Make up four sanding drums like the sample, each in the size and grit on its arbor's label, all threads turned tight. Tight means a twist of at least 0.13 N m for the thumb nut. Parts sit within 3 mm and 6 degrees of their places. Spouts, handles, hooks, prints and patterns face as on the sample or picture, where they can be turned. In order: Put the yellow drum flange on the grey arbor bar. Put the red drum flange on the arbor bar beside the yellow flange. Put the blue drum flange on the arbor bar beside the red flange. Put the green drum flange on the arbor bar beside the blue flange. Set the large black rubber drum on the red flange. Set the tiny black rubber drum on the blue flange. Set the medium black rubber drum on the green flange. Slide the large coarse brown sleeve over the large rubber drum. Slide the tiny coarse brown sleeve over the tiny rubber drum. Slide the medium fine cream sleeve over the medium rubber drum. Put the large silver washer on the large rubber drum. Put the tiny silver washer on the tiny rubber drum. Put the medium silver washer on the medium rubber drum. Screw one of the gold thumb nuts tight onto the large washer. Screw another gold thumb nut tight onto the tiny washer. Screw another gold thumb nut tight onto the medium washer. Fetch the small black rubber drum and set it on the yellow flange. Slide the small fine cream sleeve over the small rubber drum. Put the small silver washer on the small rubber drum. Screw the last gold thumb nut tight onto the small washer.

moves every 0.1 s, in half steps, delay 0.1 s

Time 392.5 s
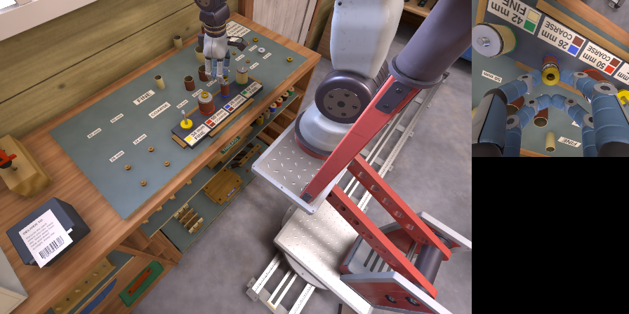C560 R487626401501600499467499406020t518483647i518519647m482508644r482494644e535488369

R512500514502616499500i500497499
R515500511502616499500t500503499
R516502507500616500500i500496499
R518500503500616500500
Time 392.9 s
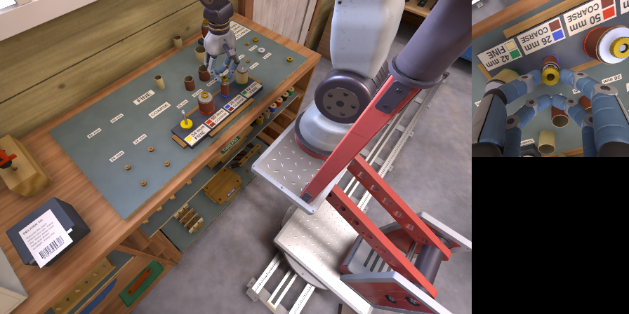C560 R490626404501600499407501462020t518483647i518519647m482508643r482494644e536488370

R518500500500616500500t501504499i500496499
R517500496502616499500i500495499
R515500493502616499500
R514500488500616500500t500504498i500495498
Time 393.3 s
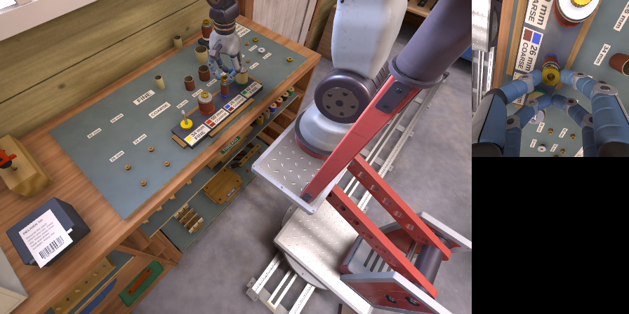C560 R494626403501600499411501545020t519483647i518519647m482508643r482494644e538488370

R512500487500616500500i500495498
R508500485500616500500t500505498
R504500483500616500500i500494498
R500500482500618500500
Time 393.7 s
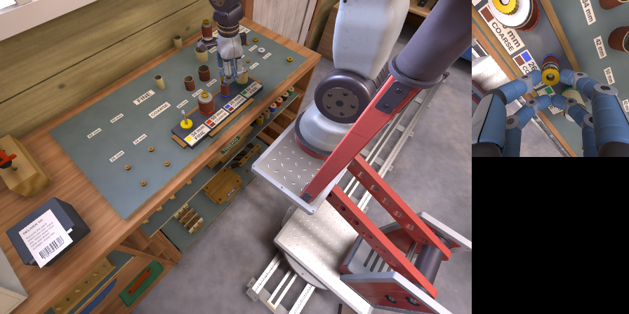C560 R496626400501600499485501599019t519483647i518518647m482508643r482494644e541487368

R497500481502616499500i500494498
R494500484502616499500t500506498
R490500485500616500500i500493498
R487500488500616500500
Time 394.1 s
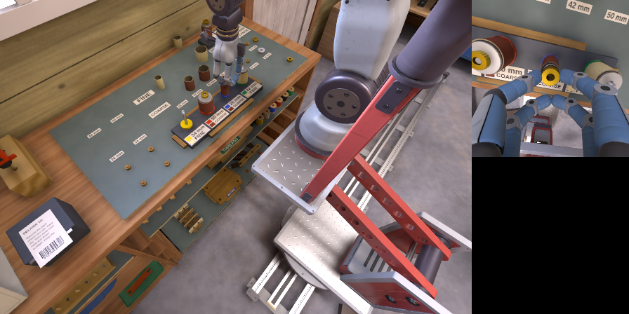C560 R495626397501600499556500583019t519483647i518518647m482508643r482494644e541486366

R484500490500616500500t500506498
R482500494500618500500
R482500497500618500500t500506498i500492498
R483500501500616500500
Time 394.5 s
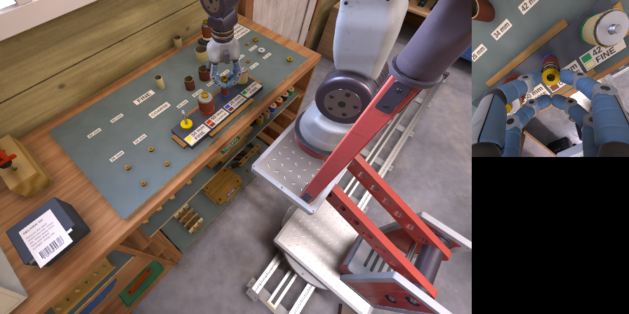C560 R492626395501600499599499513019t519484647i518519647m482508643r482494644e539487366

R487500503500590500500t500507498
R494500502500546500500
Ri500491498
hold
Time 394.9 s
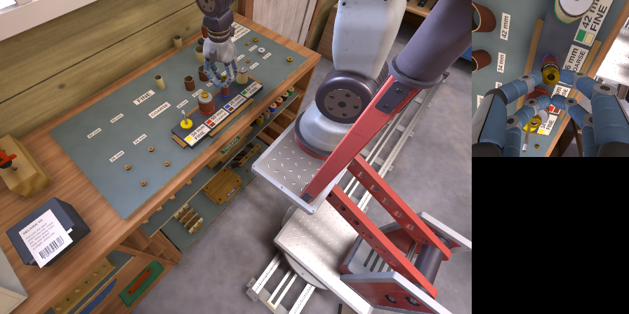C560 R490626395501600499592499462019t519484647i518518647m482508643r482494644e537487366

Ri500491497
Rt500503498i500495497m500502500r500498500
Rt500499498i500499497m500508501r500491501
Rt500497498i500500497m500511502r500487502
Rt500497499i500501498m500511503r500488503
Rt500497500i500502499r500491502
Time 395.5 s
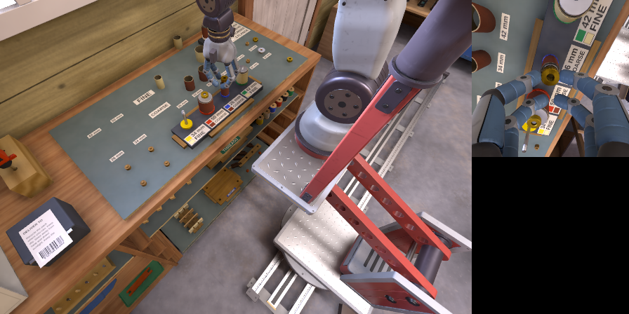C560 R490626395501600499593499462021t518482646i518519646m482514644r482487644e537487366

Rt500497501i500502500m500504501
Ri500503501m500502500
Rt500499501i500503502m500502500
Ri500501501
Ri500500501
